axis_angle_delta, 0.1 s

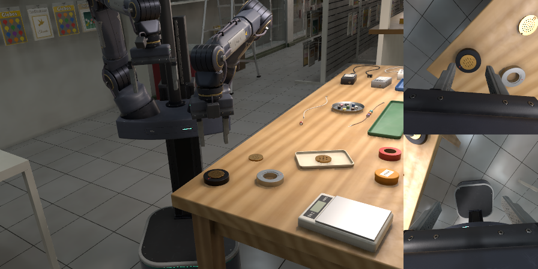R 445 9 237, 0 0 -100, 0 -100 0, 110. L 583 176 110, 2 0 -100, -13 99 0, 54. Camera 1509 205 495, -93 -6 -37, -3 100 -9

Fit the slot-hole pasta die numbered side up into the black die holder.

right position: 0.0 0.0 0.0; rotation: 0.33 -0.94 -0.09 0.1
left position: -0.5 0.0 0.7; rotation: -0.08 0.99 0.15 0.2
